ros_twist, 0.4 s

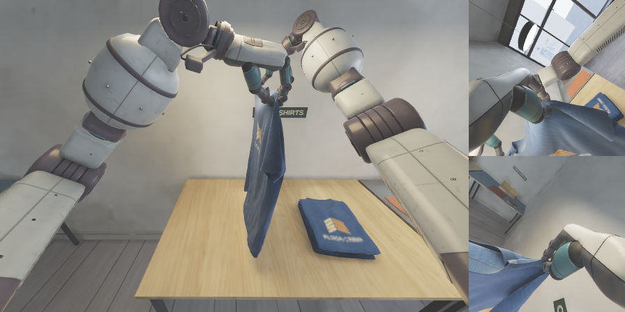R 903 -103 722, 31 19 -93, 27 92 27, 0, tips 21 53 151, 31 68 155, 6 67 152. L 559 -103 707, 44 -37 -82, 11 93 -36, 0, tips 22 -53 151, 30 -71 155, 5 -66 153. Base. Head 0 28. Camera 128 0 770, 88 0 -47, 0 -100 0

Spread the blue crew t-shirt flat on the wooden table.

right_twist: {linear: {x: -0.018, y: -0.039, z: 0.000}, angular: {x: 0.00, y: 0.00, z: 0.00}}
right_gripper: {position: 0.000}
right_thumb: {thumb_x: 0.000, thumb_y: 0.000, thumb_z: 0.000}
right_index: {index_x: 0.000, index_y: 0.000, index_z: 0.000}
right_middle: {middle_x: 0.000, middle_y: 0.000, middle_z: 0.000}
left_twist: {linear: {x: -0.019, y: -0.040, z: 0.000}, angular: {x: 0.00, y: 0.00, z: 0.00}}
left_gripper: {position: 0.000}
left_thumb: {thumb_x: 0.000, thumb_y: 0.000, thumb_z: 0.000}
left_index: {index_x: 0.000, index_y: 0.000, index_z: 0.000}
left_middle: {middle_x: 0.000, middle_y: 0.000, middle_z: 0.000}
cmd_vel: {linear: {x: 0.018, y: 0.038}, angular: {z: 0.000}}
head: {pan: 0.00, tilt: 0.00}
